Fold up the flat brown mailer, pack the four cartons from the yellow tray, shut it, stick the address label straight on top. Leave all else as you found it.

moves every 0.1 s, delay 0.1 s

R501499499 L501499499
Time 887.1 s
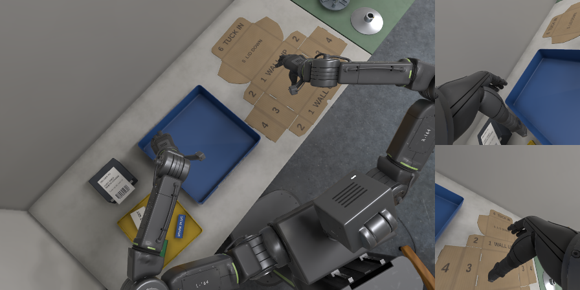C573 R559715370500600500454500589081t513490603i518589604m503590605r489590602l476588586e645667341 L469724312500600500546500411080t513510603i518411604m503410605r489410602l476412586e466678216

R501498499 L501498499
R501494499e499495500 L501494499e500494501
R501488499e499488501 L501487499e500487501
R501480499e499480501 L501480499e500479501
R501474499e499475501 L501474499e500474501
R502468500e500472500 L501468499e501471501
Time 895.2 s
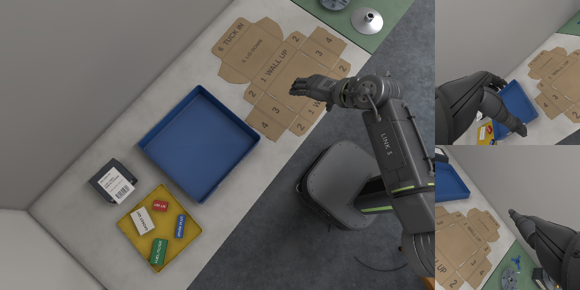C573 R615674418502600499407502538024t547587563i522618584m503629586r485622582l466604571e708630436 L566677336500600500577500436080t513510603i518411604m503410605r489410602l476412586e601631247

R468527488497473507500e473559515
R469530492496474508500e477566513
R471533498495477510500e482573510
R474538506495480512500e486577506
R478543514496484513500e492582500
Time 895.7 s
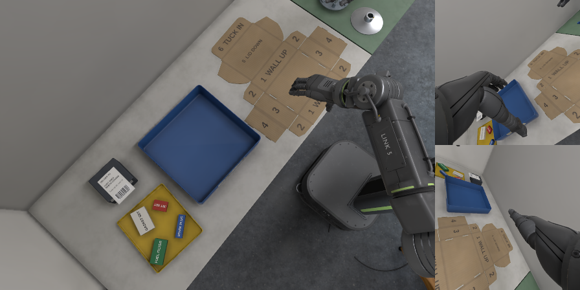C573 R601686414493600493400494501024t547587563i522618584m503629586r485622582l466603571e697654442 L566677336500600500577500436080t513510603i518411604m503410605r489410602l476412586e601631247

R483550522497487513500e500583495
R490558530497492513500e506583489
R499567538498496511500e513581484
R509575543500500509500e519578479
R519582545501503506500e524572475
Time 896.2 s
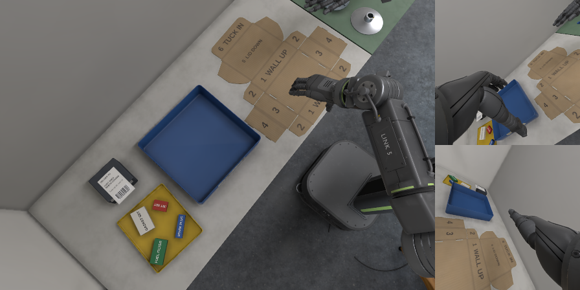C573 R594712427476596486404475487024t547587563i522618584m503629586r485622582l466603571e699695438 L566677336500600500577500436080t513510603i518411604m503410605r489410602l476412586e601631247

R529588545503505504500e528565472
R538591542504506501500e531557470
R546590538505507498500e532549470
R552586533505507496500e532541470
R554579527505506494500e530534472
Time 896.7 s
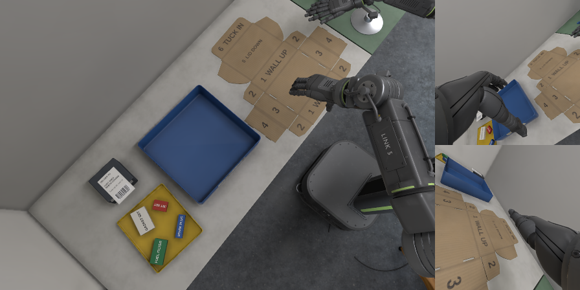C573 R607746444473596492404473493024t547587563i522618584m503629586r485622582l466603571e710715429 L566677336500600500577500436080t513510603i518411604m503410605r489410602l476412586e601631247

R552570521504505494500e527527475
R548559515504505494500e523520479
R540546510503504494500e518514483
R530531506e513509488
R518518503502501497500e507506493
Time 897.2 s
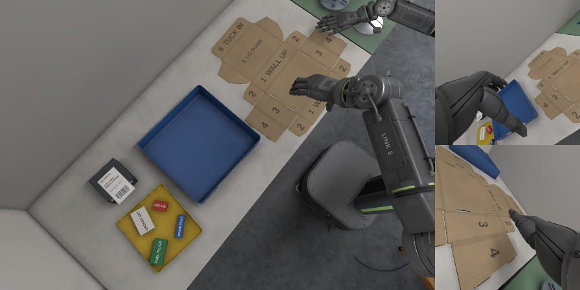C573 R628773452481598499402481499024t547587563i522618584m503629586r485622582l466603571e722726419 L566677336500600500577500436080t513510603i518411604m503410605r489410602l476412586e601631247

hold
hold
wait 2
R501499500
Lt502499500i500499500
Lt523485502i501495498m500495499r500499500
